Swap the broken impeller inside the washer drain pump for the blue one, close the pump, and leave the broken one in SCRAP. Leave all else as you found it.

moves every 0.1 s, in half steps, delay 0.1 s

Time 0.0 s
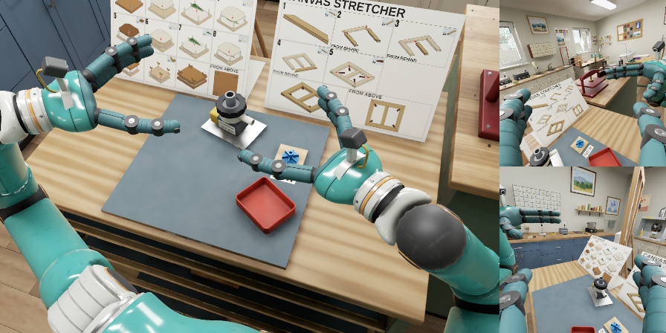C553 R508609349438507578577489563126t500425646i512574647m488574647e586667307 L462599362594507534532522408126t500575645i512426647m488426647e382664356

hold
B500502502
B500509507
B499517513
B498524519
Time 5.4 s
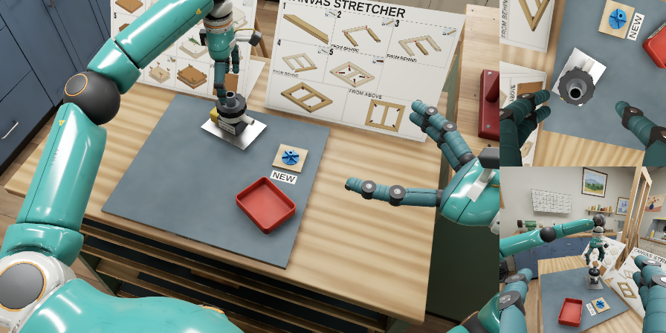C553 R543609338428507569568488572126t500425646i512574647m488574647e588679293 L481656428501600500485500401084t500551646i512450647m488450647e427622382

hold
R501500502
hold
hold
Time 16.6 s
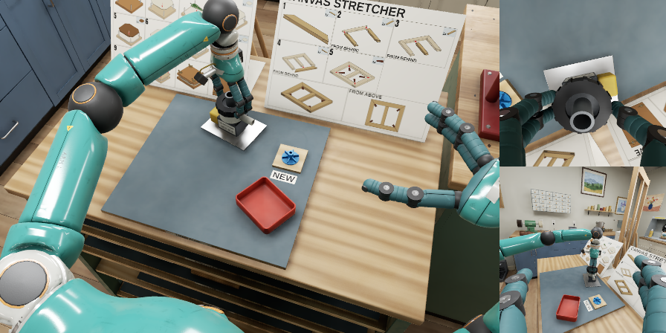C553 R547609338428508569568488572126t500425646i512574647m488574647e589679292 L481674431501600500430500572066t500543645i512460646m488460646e424630384

L502500499500390500500
L502500499501390502500
L500500500501398502500t500486498i500510499m500510499
L500500500500436500500t500495500i500503500m500503500
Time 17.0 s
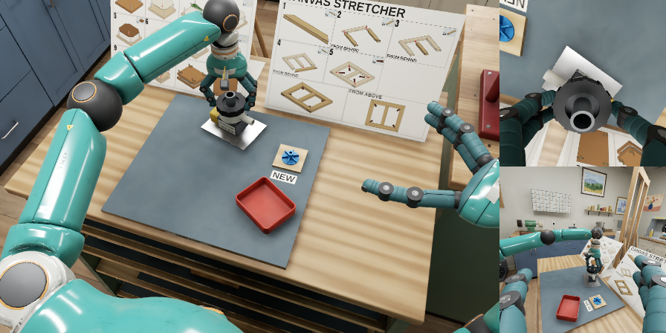C553 R547609337428508569568488572126t500425646i512574647m488574647e589679292 L481674431500600500400500498066t500543645i512460646m488460646e425629384

L500500500500476500500t500501500i500499500m500499500
Lt500502500i500498500m500498500
R500500500 Lt500503500i500497500m500497500
Lt500503500i500497500m500497500
Li500497500m500497500
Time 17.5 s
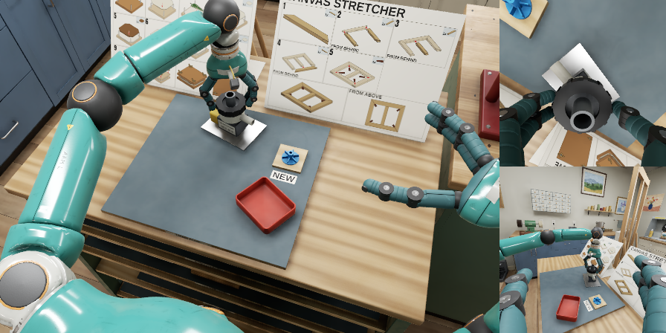C553 R547609338428508569568488572126t500425646i512574647m488574647e589679292 L481674431500600500402500479071t500546645i512458646m488458646e425628384

Lt500501500i500497500m500497500
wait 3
L500500500500544500500t500502500i500497500m500497500
L500500500500588500500
L500500500500604500500
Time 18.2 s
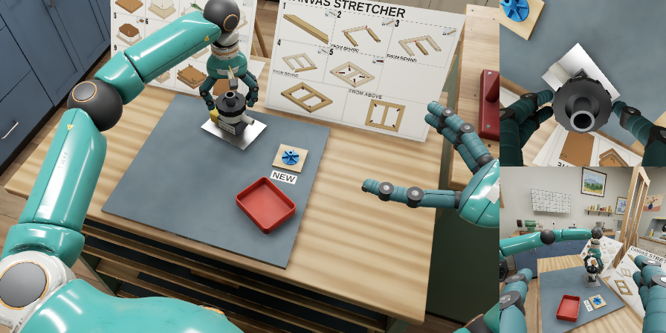C553 R547609338428508569568488572126t500425646i512574647m488574647e589679292 L481674431500600500400500491077t500548645i512454646m488454646e425628384

L500500500499604498500
L500500500498604501500
L500500500498606501500
L502500499500606500500
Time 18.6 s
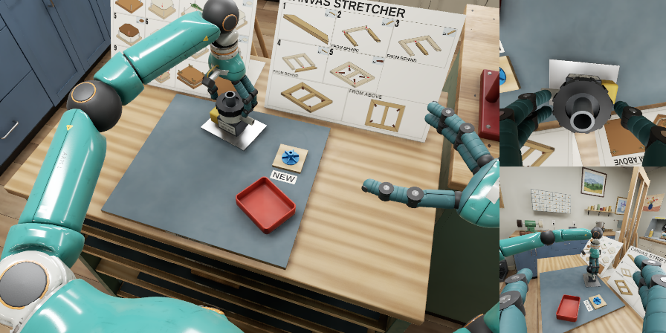C553 R547609338428508569568488572126t500425646i512574647m488574647e589679292 L481674431501600500417500556080t500549645i512452646m488452646e424629384

L500500500500604500500
L500500500500604500500
L500500500500606500500
L500500500498606501500
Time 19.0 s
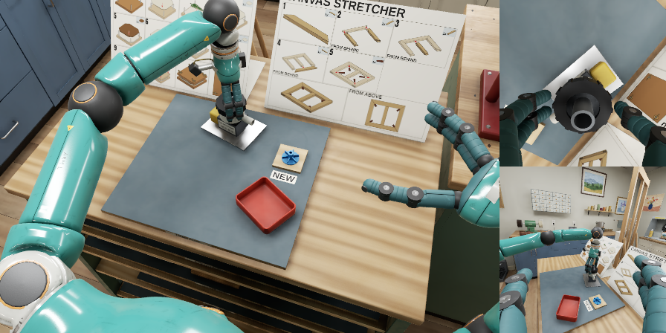C553 R547609338428508569568488572126t500425646i512574647m488574647e589679292 L482674431500600500490500600080t500549645i512452646m488452646e425629384

L500500500498604501500
L500500500500604500500
L500502500500606500500
L500500500498606501500
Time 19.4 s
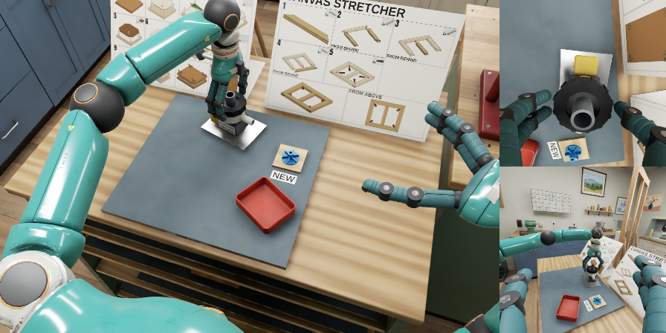C553 R547609338428508569568488572126t500425646i512574647m488574647e589679292 L482674431500600500555500583080t500549645i512452646m488452646e425630384

L500500500498606501500
L500500500499604498500
L500500500499604498500
L500500500500604500500
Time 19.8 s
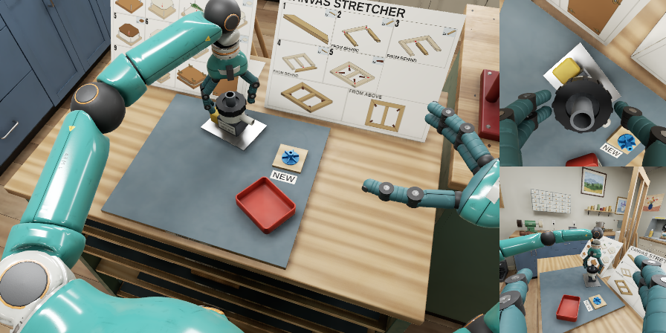C553 R547609338428508569568488572126t500425646i512574647m488574647e589679292 L482674430500600500599500510080t500549645i512452646m488452646e425630384

L500500500500606500500
L500500500500606500500
L500500500500604500500
L500500500498606501500
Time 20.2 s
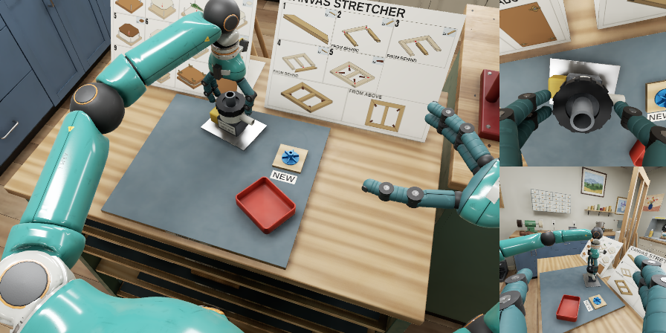C553 R547609338428508569568488572126t500425646i512574647m488574647e589679292 L482674431500600500578500437080t500549645i512452646m488452646e425630384

L500500500498606501500
L500498500500604500500
L500498500500598500500
L500500500500562500500
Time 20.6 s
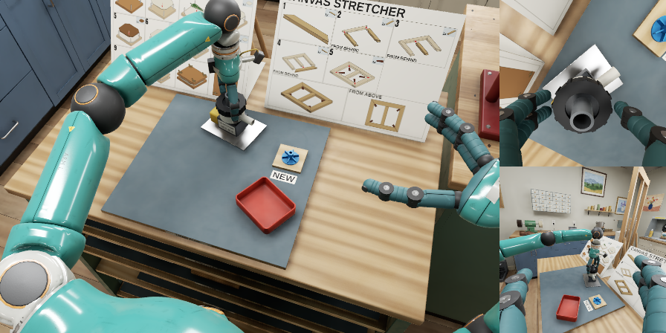C553 R547609338428508569568488572126t500425646i512574647m488574647e589679292 L482674431500600500511500401080t500549645i512452646m488452646e425631384

hold
hold
L500500500500500500500t500495500i500505500m500505500
Lt500487500i500512500m500512500
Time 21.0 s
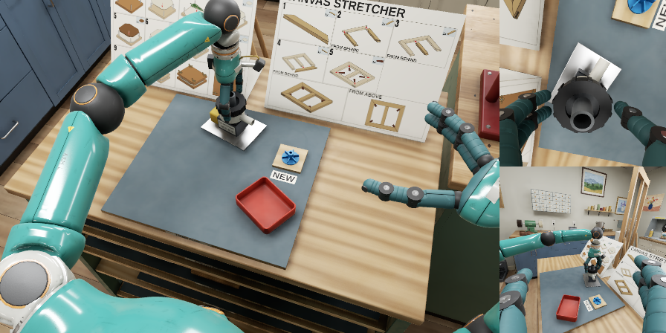C553 R547609338428508569568488572126t500425646i512574647m488574647e589679292 L482674431500600501483501401080t500549645i512452646m488452646e425631384

Li500512500m500512500
Lt500491500i500512500m500512500
Lt500496500i500504500m500504500
Lt500489498i500508499m500508499
L499500498500494500500t500483497i500512498m500512498
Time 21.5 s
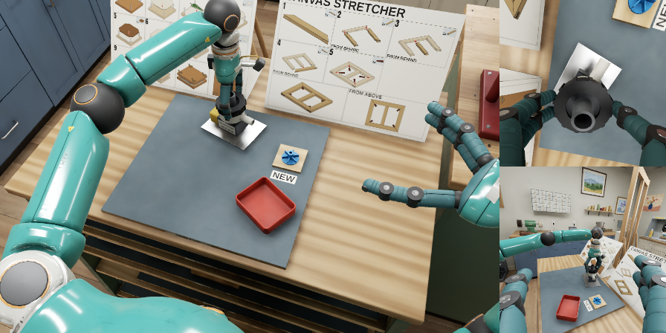C553 R547609338428508569568488572126t500425646i512574647m488574647e589679292 L482674431500600501483501401067t500543646i512458647m488458647e425631384

L499500498500456500500
L500500500500414500500t500483497i500515498m500516498
L500500500500394500500
L500500500500390500500
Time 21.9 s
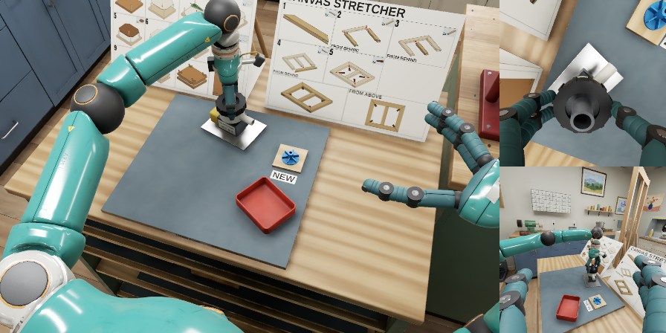C553 R547609338428508569568488572126t500425646i512574647m488574647e589679292 L482674431500600500506501400066t500541645i512458646m488458646e425631384

L499500498500390500500
L499500498502390499500
L499500498502388499500
L499500498500388500500
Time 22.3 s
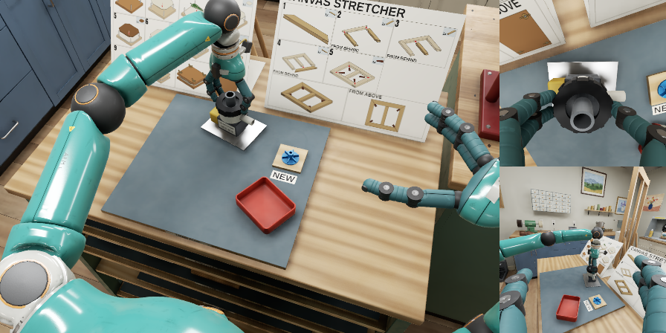C553 R547609338428508569568488572126t500425646i512574647m488574647e589679292 L482674431500600500576500435066t500541645i512458646m488458646e425631384

L500500500500390500500
L500500500500390500500
L499500498500390500500
L499500498500390500500
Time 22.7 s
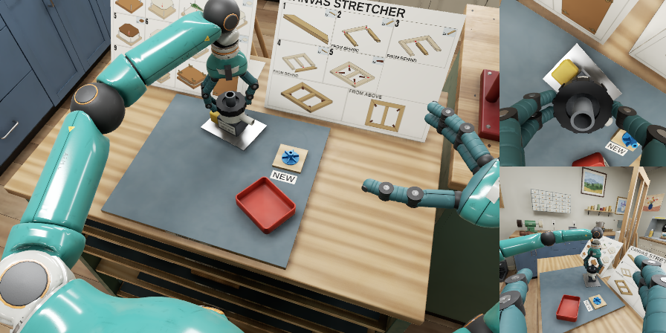C553 R547609338428508569568488572126t500425646i512574647m488574647e589679292 L481674431500600500597500522066t500542645i512459646m488459646e425630384

L500500500501390502500
L502500499501390502500
L500500500502390499500
L500500500502390499500
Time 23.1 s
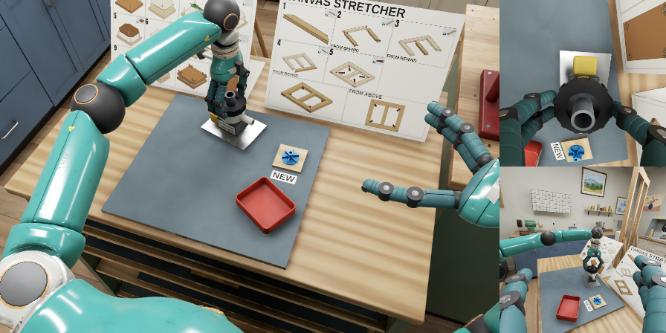C553 R547609337428508569568488572126t500425646i512574647m488574647e589679292 L481674431500600500550501587066t500542645i512459646m488459646e425630384

L500500500500388500500e499492498
L500500500500390500500
L500500500500390500500
L500502500500398500500t500487498i500511499m500511499
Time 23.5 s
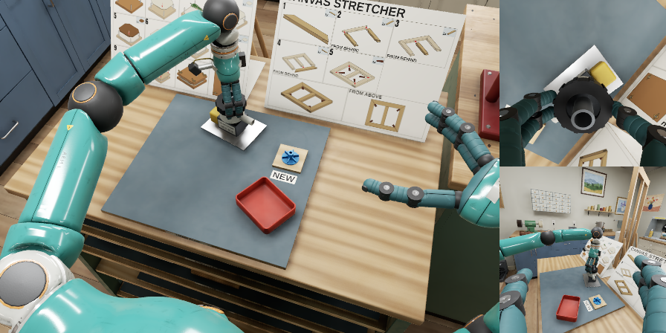C553 R547609337428508569568488572126t500425646i512574647m488574647e589679292 L482673430501600500471500596065t500542645i512459646m488459646e425629384

L500500500501436502500t500495500i500504500m500504500
L500500500500476500500t500501500i500499500m500499500
L500500500500496500500t500502500i500498500m500498500
Lt500503500i500497500m500497500
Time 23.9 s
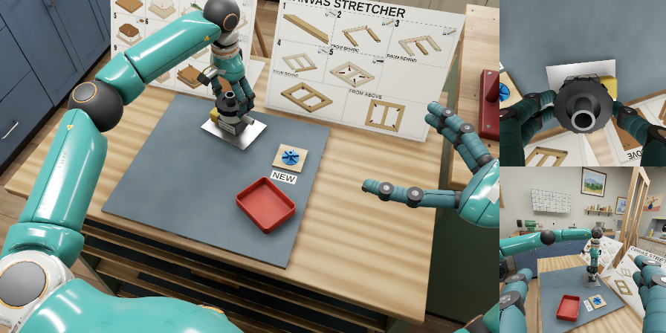C553 R547609338428508569568488572126t500425646i512574647m488574647e589679292 L482673430500600500429500571068t500543645i512458646m488458646e425629384

Lt500503500i500496500m500496500
Lt500503500
Li500498500m500498500
L500498500t500503500i500497500m500497500
L500490500m500498500
L500480500
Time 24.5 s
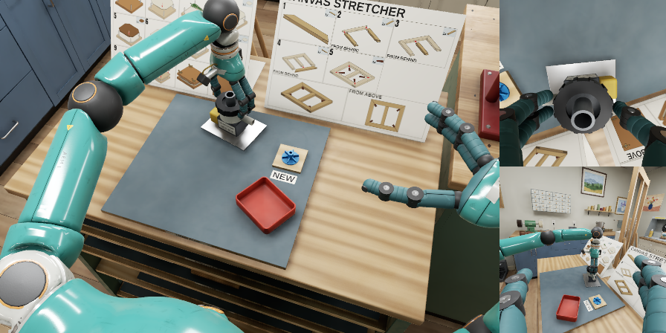C553 R547609338428508569568488572126t500425646i512574647m488574647e589679292 L481673430500600500429500571076t500548645i512454646m488454646e425629384

L502472499
L502472499500508500500t500495500i500505500m500505500
L502482499500546500500t500487500i500512500m500512500
L500494500500586500500i500512500m500512500
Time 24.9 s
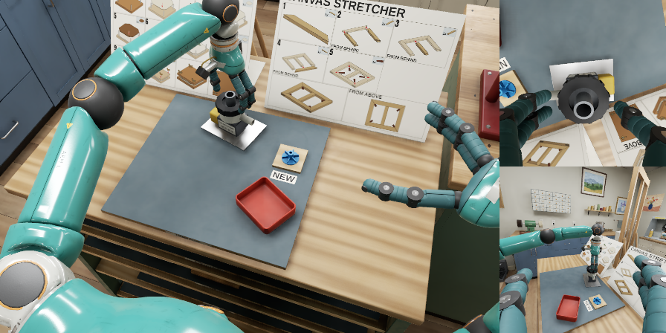C553 R547609338428508569568488572126t500425646i512574647m488574647e589679292 L482668430500600500431500572078t500549645i512453646m488453646e426626383

L500500500500604500500t500489500i500512500m500512500
L500500500500608500500t500489500i500512500m500512500
L500500500498610501500t500489500i500512500m500512500
L500500500498610501500t500498500i500502500m500502500
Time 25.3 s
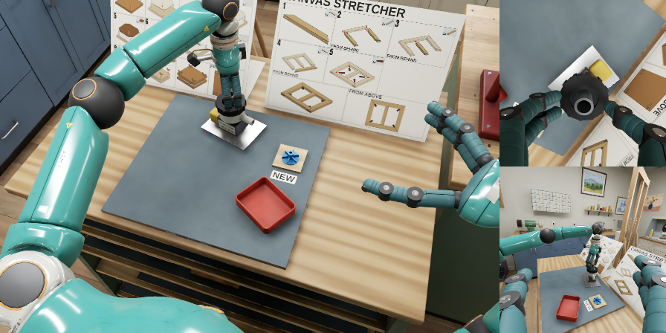C553 R547609338428508569568488572126t500425646i512574647m488574647e589679292 L482667430500600500495500600050t500534645i512467646m488467646e426626383

L502500499500610500500t500492498i500506499m500506499
L502500499500610500500t500499500i500501500m500501500
L500500500500610500500t500492499i500506499m500506499
L500500500497610499500t500499501i500502501m500502501
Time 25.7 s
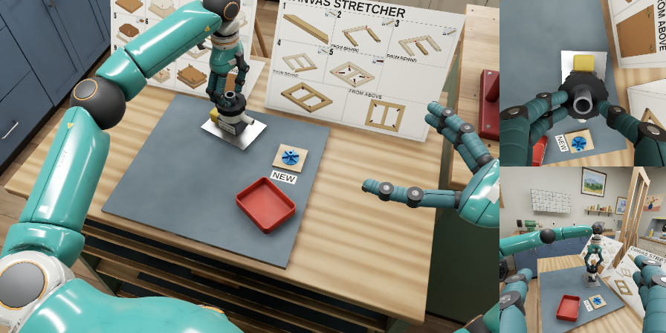C553 R547609338428508569568488572126t500425646i512574647m488574647e589679292 L482667430500600500569500572035t500526645i512474646m488474646e427626383

L500502500498610501500t500496500i500503500m500503500
L502502499500610500500t500491497i500508498m500508498
L501500497500610500500t500501500i500500501m500499500
L499498498499610498500i500498501m500498501
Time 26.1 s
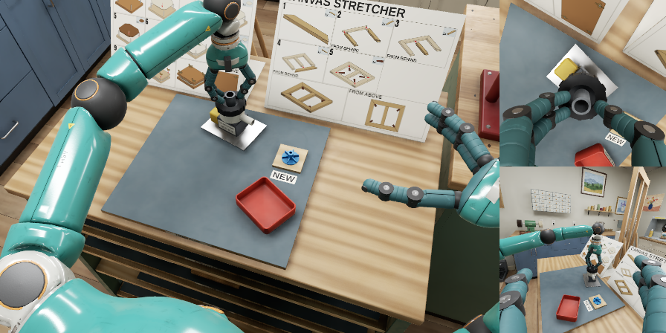C553 R547609338428508569568488572126t500425646i512574647m488574647e589679292 L482668430500600500600500498027t500522645i512478646m488478646e427627383

L500500500499610498500t500506502i500496501
L500500500500604500500
L500500500500566500500
hold
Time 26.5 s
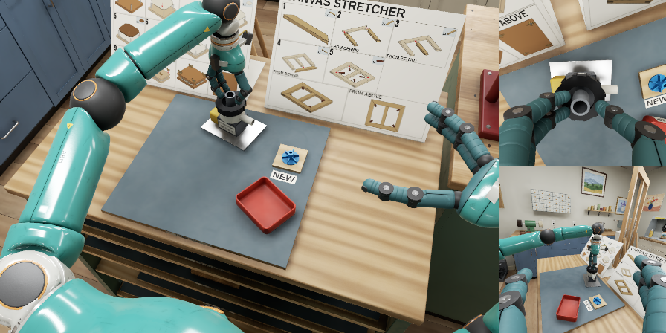C553 R547609338428508569568488572126t500425646i512574647m488574647e589679292 L482668430500600500568500427031t500525645i512476647m488476647e426627383

hold
hold
hold
L499502503t500496500i500504500m500505500
Lt500495500i500505500m500506500
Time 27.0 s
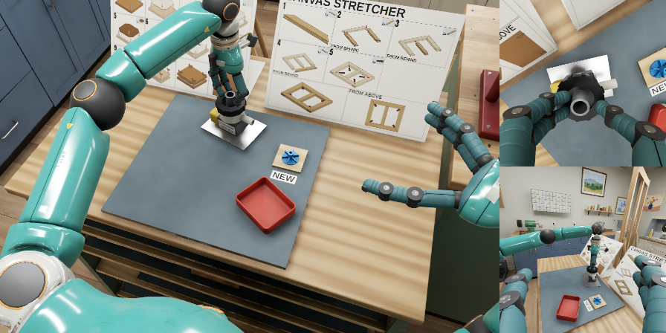C553 R547609338428508569568488572126t500425646i512574647m488574647e589679292 L482668430500600500561500421031t500525645i512476647m488476647e426627383

L500502500t500495500i500505500
Lt500495500i500505500m500506500
Lt500495500i500505500m500506500
Lt500495500i500505500m500506500
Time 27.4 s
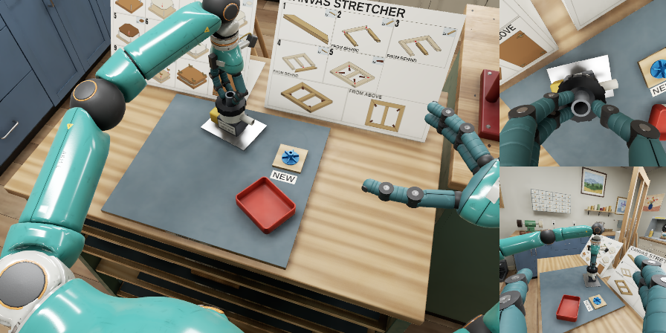C553 R547609338428508569568488572126t500425646i512574647m488574647e589679292 L482668430500600500561500421019t500519645i512482647m488483647e426627383

Lt500500499i500505500m500501499
Lt500497499i500502499m500504498
Lt500491497i500506498m500508497
Lt500485495i500509496m500511496
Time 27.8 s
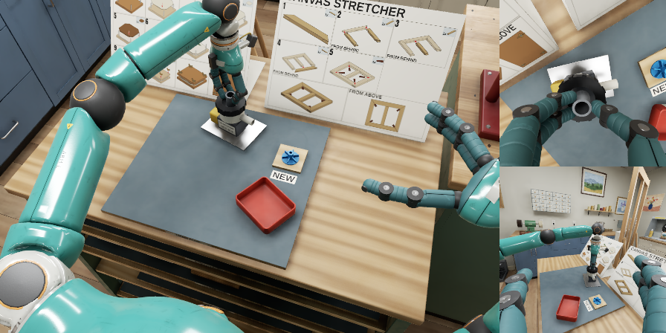C553 R547609338428508569568488572126t500425646i512574647m488574647e589679292 L482668430500600500561500421016t500518645i512484647m488485647e426627383

Lt500489496i500507497m500509497
L500494500i500508497
L500490500t500490496
L500486500
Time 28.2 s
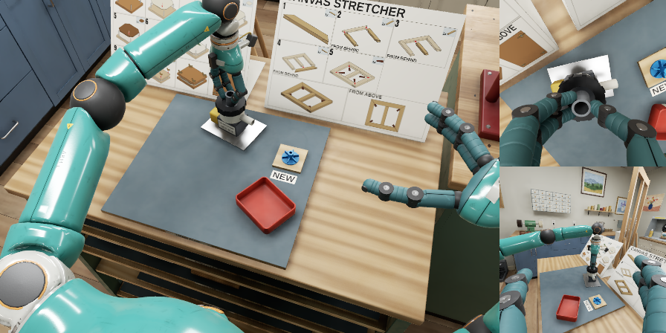C553 R547609338428508569568488572126t500425646i512574647m488574647e589679292 L482667430500600500561500421014t500516645i512485646m488485647e426627383

L500484500
L500480500
L500478500
L500484500
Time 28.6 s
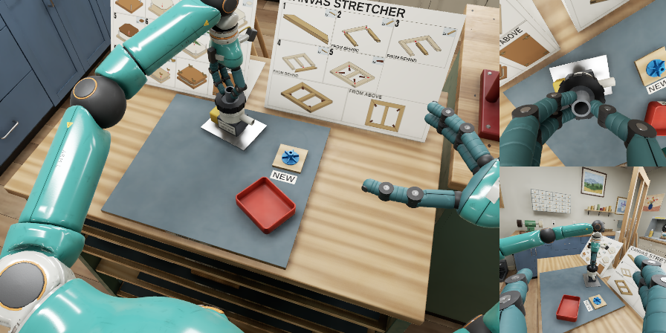C553 R547609338428508569568488572126t500425646i512574647m488574647e589679292 L482663430500600500561500421014t500516645i512485646m488485647e427625382

hold
hold
L500500500
L497500497
L474500484
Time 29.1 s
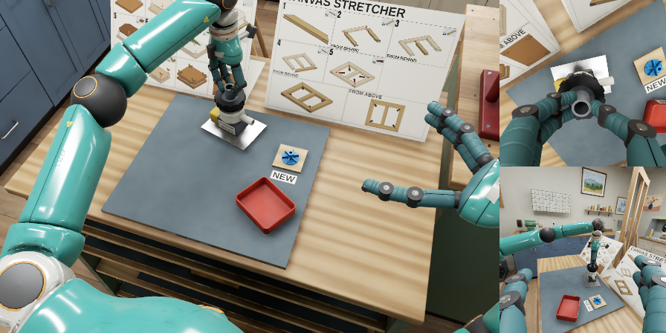C553 R547609338428508569568488572126t500425646i512574647m488574647e589679292 L482662430500600500561500421014t500516645i512485646m488485647e428624382

L447500469
L423500457t500489496m500510497e387492503
L413502448t500488495i500509497e380486491
L412508446t500487494i500510496m500511496
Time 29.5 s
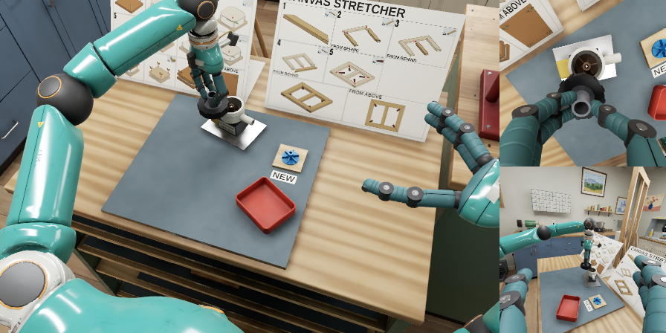C553 R547609338428508569568488572126t500425646i512574647m488574647e589679292 L469662423500600501561501421014t500516645i512485646m488485647e412624383

L418522451t500485494i500511496m500513496
L439552464m500513495
L463580478t500486494
L483592490
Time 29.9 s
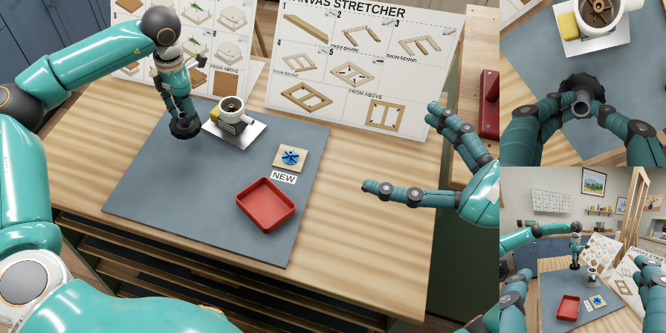C553 R547609337428508569568488572126t500425646i512574647m488574647e589679292 L454670414500600500561500421014t500516645i512485646m488485647e390625380

L494586496
L497564499
L500542500500502500500t500489496i500508497m500510497
L500520500t500496499i500503499m500503499
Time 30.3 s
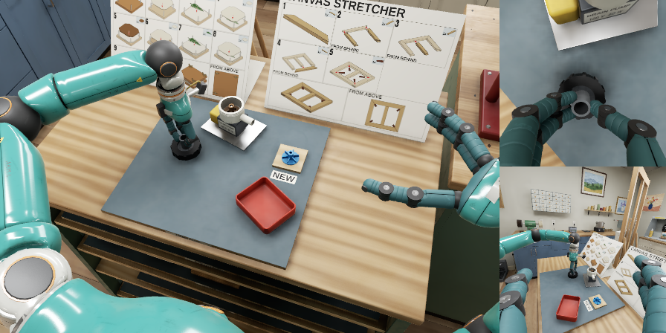C553 R547609338428508569568488572126t500425646i512574647m488574647e589679292 L453687413500600500561500421014t500516645i512485646m488485647e386632379

Lt500501500i500499500m500499500
L500502500t500502500i500498500m500498500
Lt500503500i500497500m500497500
Lt500504500i500496500m500496500
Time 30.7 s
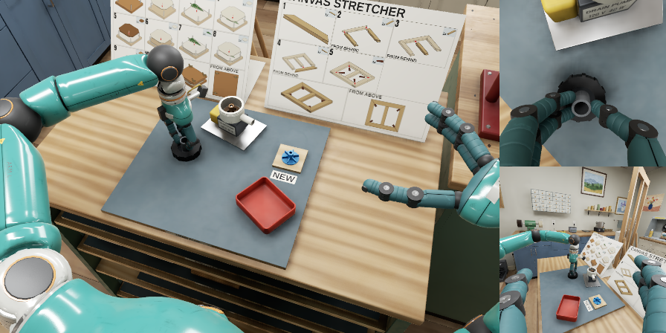C553 R547609337428508569568488572126t500425646i512574647m488574647e589679292 L453688413500600500560500420018t500518646i512483647m488483647e386633380

Lt500504500i500496500m500495500
hold
Lm500498499
hold
hold
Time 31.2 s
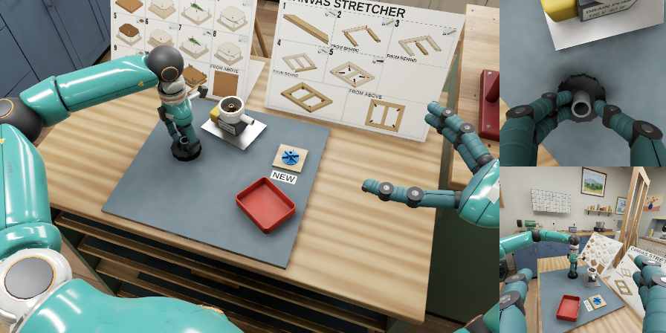C553 R547609338428508569568488572126t500425646i512574647m488574647e589679292 L453688413500600500560500420026t500522646i512479647m488479647e386634380

hold
L503468503t500495500i500505500m500504500
L511438506e519472503
L533426519t500495500i500505500m500504500e542468509
L551432531t500495500i500505500m500504500e569472516
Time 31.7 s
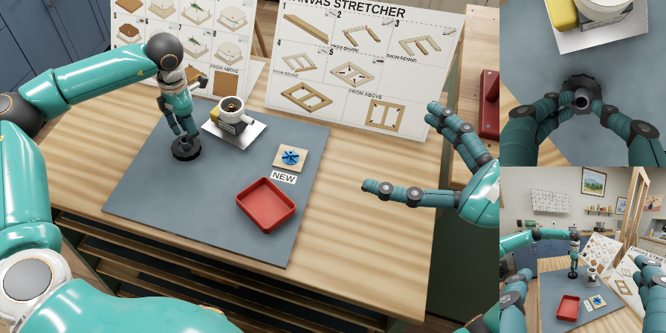C553 R547609338428508569568488572126t500425646i512574647m488574647e589679292 L455680414500600500560500420019t500519646i512482647m488482646e387631380

L559448535501510502500t500496500i500505500m500504500e575482516
L553472531503520501500m500504500
L546486525503528501500t500497499i500502499m500502499
L541488523504534500500t500492497i500505498m500505498
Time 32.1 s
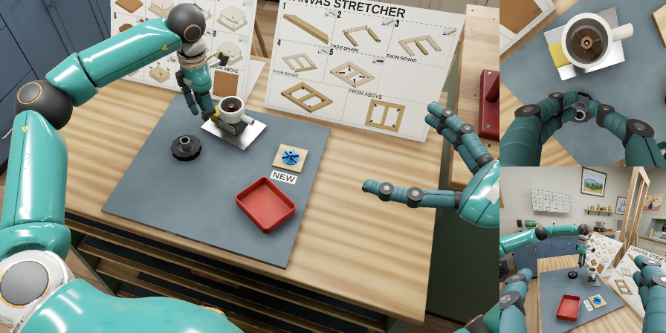C553 R547609338428508569568488572126t500425646i512574647m488574647e589679292 L466670421499600501552501415011t500514646i512487647m488486646e402627383

L541498523504536500500t500497499i500502499m500501499
L542500524503536501500t500494498i500505499m500505499
L542500524503536503500t500504502i500498502m500499502
L541500523505534502500
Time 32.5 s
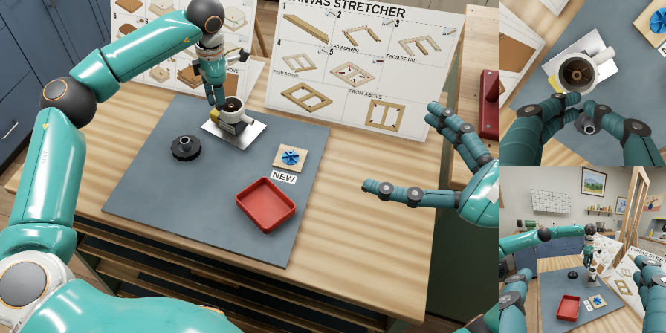C553 R547609338428508569568488572126t500425646i512574647m488574647e589679292 L475669426499600503528503404001t500509644i512491645m488489645e413627384

L533498517504526500500i500497501
L522498513502518499500
L511500506500510500500
L503502503500504500500
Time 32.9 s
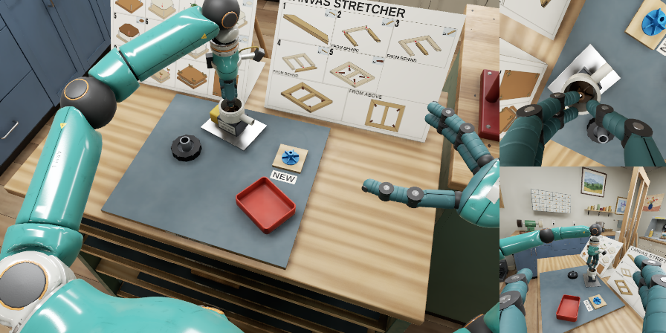C553 R547609337428508569568488572126t500425646i512574647m488574647e589679292 L482669429499600505510505401008t500513646i512488647m488487647e422627383

hold
L500500500
hold
hold
L500518500
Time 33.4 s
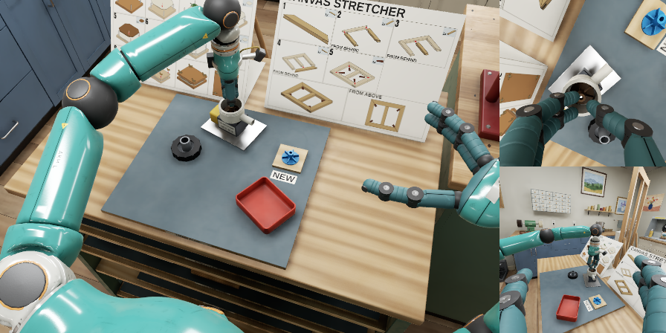C553 R547609338428508569568488572126t500425646i512574647m488574647e589679292 L482669429499600505510505401008t500513646i512488647m488487647e423627383

L498536501
L496540501
L498528501t500495500i500504500m500505500
L499516498t500495500i500505500m500506500
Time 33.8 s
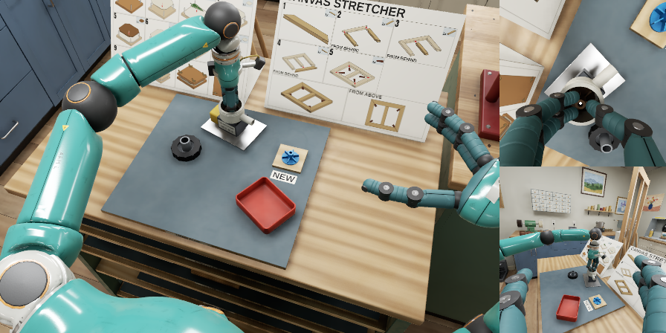C553 R547609338428508569568488572126t500425646i512574647m488574647e589679292 L482675430499600505510505401008t500513645i512488647m488487647e422629384

Lt500502501i500502500m500503500
L500508500t500498499i500504498m500504498
Lt500494497i500508496m500507496
Lt500490495i500510495m500510495
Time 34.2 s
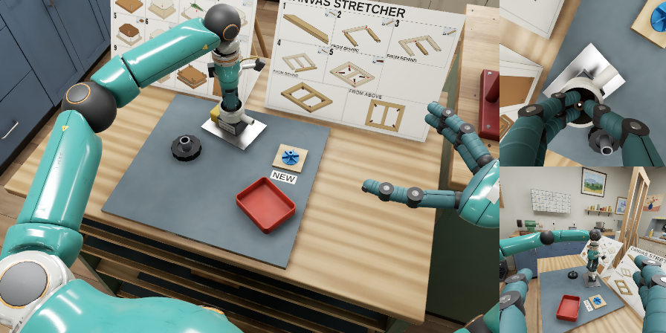C553 R547609337428508569568488572126t500425646i512574647m488574647e589679292 L482676430500600505510505401002t500509645i512489647m488490647e421630384

L500506500501494502500t500490495i500509496
L502504499501462502500t500490495i500510496
L502500499500428500500
L503498501500410500500
